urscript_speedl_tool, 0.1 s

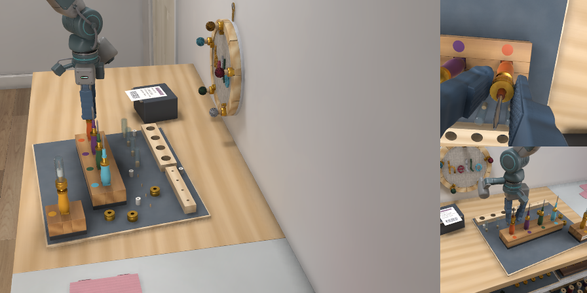R -322 689 1339, 0 100 0, -13 0 99, 24. Base. Camera 822, 2 51 86, 100 -4 0

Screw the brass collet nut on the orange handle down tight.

speedl(in_tool([-0.024, -0.004, 0.000, -0.02, 0.00, 2.11]), a=5)
rq_move(255)
set_base([0.000, 0.000, 0.00])
